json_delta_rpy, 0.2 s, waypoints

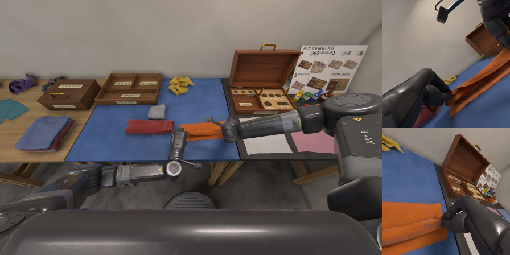R 468 -192 46, 20 0 -98, 85 -50 18, 0, tips 14 39 126, 21 51 126, 5 54 128, -12 47 122, -28 48 110. L 437 35 42, 76 -8 -65, -64 8 -76, 0, tips 14 -40 125, 20 -49 125, 5 -49 126, -13 -47 121, -27 -49 110. Base. Head 0 54. Camera 66 -1 624, 58 0 -82, 0 -100 0

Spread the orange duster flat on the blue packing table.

{"right": {"position": {"x": -10.3, "y": -0.3, "z": -13.3}, "thumb": {"thumb_x": 3.0, "thumb_y": 25.1, "thumb_z": -10.4}, "index": {"index_x": -0.5, "index_y": -13.5, "index_z": -5.7}, "middle": {"middle_x": -0.8, "middle_y": -9.4, "middle_z": -5.4}, "ring": {"ring_x": 0.0, "ring_y": 0.5, "ring_z": -0.1}, "little": {"little_x": 0.1, "little_y": 0.0, "little_z": 0.0}}, "left": {"position": {"x": -10.3, "y": -0.4, "z": -13.4}, "rotation": {"roll": 0.0, "pitch": -0.2, "yaw": 0.5}, "thumb": {"thumb_x": 2.4, "thumb_y": -23.5, "thumb_z": -9.5}, "index": {"index_x": -0.5, "index_y": 13.1, "index_z": -5.6}, "middle": {"middle_x": -0.2, "middle_y": 8.2, "middle_z": -4.0}, "ring": {"ring_x": 0.0, "ring_y": 0.1, "ring_z": 0.0}, "little": {"little_x": 0.1, "little_y": 0.0, "little_z": 0.0}}}
